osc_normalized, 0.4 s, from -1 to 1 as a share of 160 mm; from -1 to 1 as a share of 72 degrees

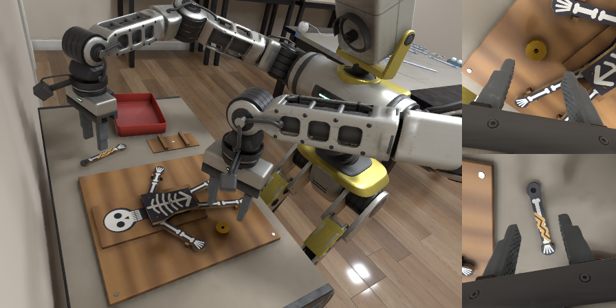R 576 -264 49, 0 0 -100, 24 -97 0, 45. L 442 54 61, 0 -1 -100, 41 -91 1, 55. Base. Camera 746 327 483, -58 -56 -59, -77 61 18

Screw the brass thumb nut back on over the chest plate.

[0.000, 0.000, 0.000, 0.000, 0.000, 0.000, 0.19, -0.011, 0.014, 0.001, -0.001, -0.001, 0.012, 0.00, 0.000, 0.000, 0.000]
